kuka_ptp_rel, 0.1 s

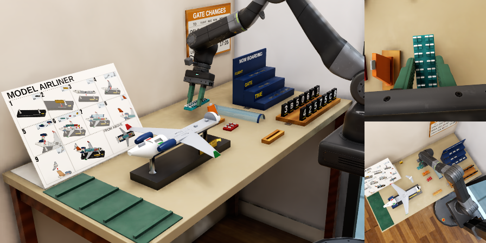R joints -13 52 62 26 64 86, 656 173 77, -4 40 -91, 99 10 0, 33. Torso joints 422. Base. Camera -342 1382 596, 62 -70 -36, -76 -65 -4

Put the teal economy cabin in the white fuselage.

PTP_REL {A1 -1.67, A2 -1.46, A3 1.27, A4 -0.05, A5 -0.64, A6 1.87}
GRIP(0.2)
